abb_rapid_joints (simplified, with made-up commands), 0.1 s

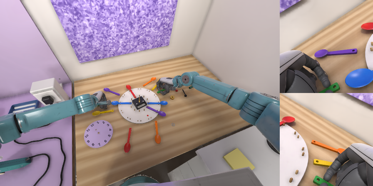R joints 56 37 -69 64 81 -32 2, 591 -208 -2, -7 30 -95, 95 31 3, 2, tips 18 34 106, 19 56 108, 7 45 64. L joints 63 33 -91 89 21 -52 93, 550 123 -3, 5 -22 -97, -99 -14 -2, 2, tips 18 -33 106, 21 -55 109, 7 -45 62. Torso joints 328. Base. Head -9 51. Camera 136 -12 579, 62 -10 -78, -15 -99 0
T_ROB_R: MoveAbsJ [56.1,37.2,-68.6,64.5,81.1,-32.5,1.8], v10, fine, tool0;
T_ROB_R: g_MoveTo 1.7;
T_ROB_R: Set_thumb [18.0,33.8,106.2];
T_ROB_R: Set_index [18.6,56.2,108.0];
T_ROB_R: Set_middle [6.9,44.8,63.8];
T_ROB_L: MoveAbsJ [63.3,32.8,-90.5,88.7,21.3,-52.2,92.8], v10, fine, tool0;
T_ROB_L: g_MoveTo 2.1;
T_ROB_L: Set_thumb [18.4,-33.2,106.5];
T_ROB_L: Set_index [20.7,-55.4,108.6];
T_ROB_L: Set_middle [6.7,-45.2,62.4];
Set_torso [328.5];
Set_base [0.0,0.0,0.0];
Set_head [-8.9,51.0];

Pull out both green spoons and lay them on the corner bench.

T_ROB_R: MoveAbsJ [56.8,38.3,-68.7,66.7,79.9,-33.4,4.1], v100, fine, tool0;
T_ROB_R: g_MoveTo 5.7;
T_ROB_R: Set_thumb [18.0,30.8,106.2];
T_ROB_R: Set_index [17.6,59.2,108.0];
T_ROB_R: Set_middle [6.9,44.8,64.5];
T_ROB_L: MoveAbsJ [64.1,33.5,-90.1,90.5,22.2,-53.6,92.3], v80, fine, tool0;
T_ROB_L: g_MoveTo 6.0;
T_ROB_L: Set_thumb [18.4,-30.2,106.4];
T_ROB_L: Set_index [20.7,-58.4,108.6];
T_ROB_L: Set_middle [6.8,-45.2,62.3];
